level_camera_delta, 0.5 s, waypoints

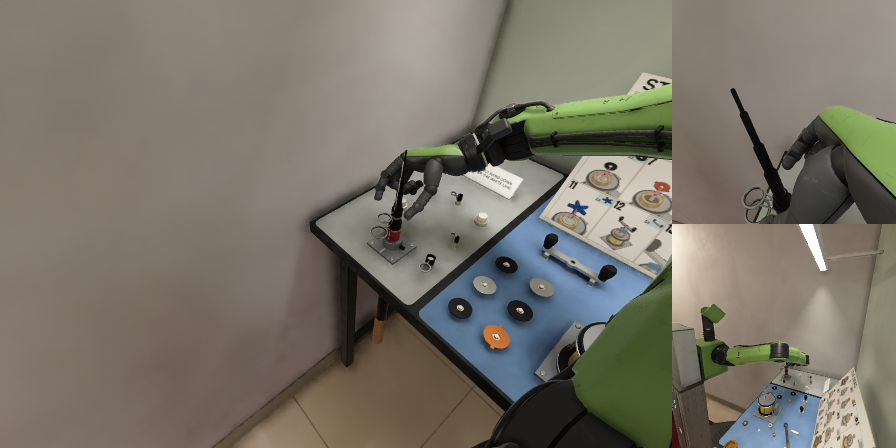R 97 379 439, -55 66 -50, -68 -1 74, 34, tips 15 13 124, 15 80 125, 6 44 74, -10 40 66. Base. Head -27 44. Camera 487, -1 70 71, 100 2 0

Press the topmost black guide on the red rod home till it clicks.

R515497506511485490499t500500500i500500500m500500500r500500500 B500500500
